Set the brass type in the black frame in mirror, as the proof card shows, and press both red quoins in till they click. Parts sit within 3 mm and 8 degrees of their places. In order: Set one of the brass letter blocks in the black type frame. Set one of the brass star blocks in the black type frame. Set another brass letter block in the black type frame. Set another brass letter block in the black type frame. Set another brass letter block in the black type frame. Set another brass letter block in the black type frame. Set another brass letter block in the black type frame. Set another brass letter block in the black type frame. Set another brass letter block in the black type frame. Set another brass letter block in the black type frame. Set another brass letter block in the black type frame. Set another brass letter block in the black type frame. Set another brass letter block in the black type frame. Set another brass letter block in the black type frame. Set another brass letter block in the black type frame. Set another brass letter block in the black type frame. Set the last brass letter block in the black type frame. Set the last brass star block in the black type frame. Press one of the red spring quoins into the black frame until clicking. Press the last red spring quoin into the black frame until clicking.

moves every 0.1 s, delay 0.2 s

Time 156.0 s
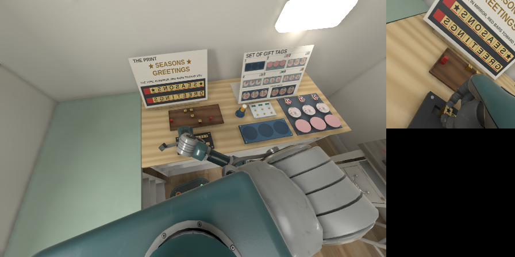C564 R489667317501600502481499598004t516534624i516560625m506545563r490543556l478542550e571626262 E480564

R501506500
R502502500
hold
hold
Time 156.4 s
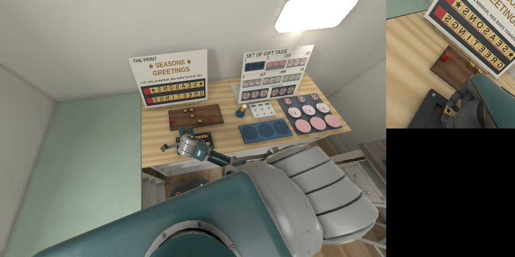C564 R490669318501600502481499598004t516534624i516560625m506545563r490543556l478542550e571625261 E480564

hold
R499500499499500499500t501506499i501494499
R499500499498500499500t500499500i500499500
R499498500i500501500
R501495500t500499500i500501500e502498505
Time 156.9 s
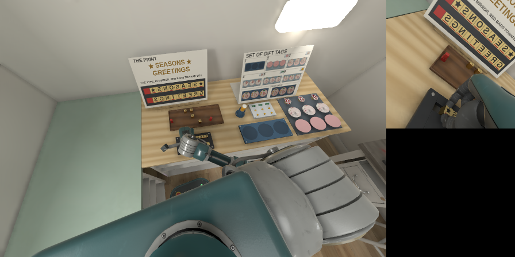C564 R490669318502600501481500598005t516533624i516560626m506545563r490543556l478542550e571626262 E480564

R505487503500503500500t500499500i500502500e504497506
R511480508500506500500t500498500i499503500
R521480518500511500500t500495500i499505500m500498503r500499504l500499503
R531486527500516500500m500499504
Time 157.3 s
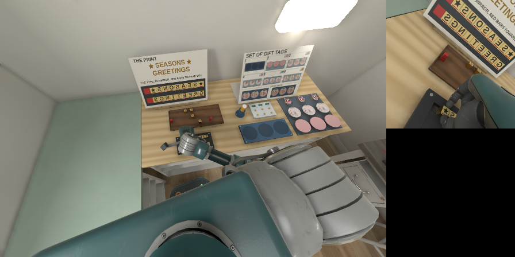C564 R491666319502600500483500599007t515532625i516562626m506545563r490543556l478542550e572625264 E480564

R540493536500521500500m500499507r500498507l501498506
R546497540500524500500i500501500l500499503
R548499542500525500500t500499500m500500503r500501503e505496509
R547499541501525500500m500500502r500500502l500500502e503497511
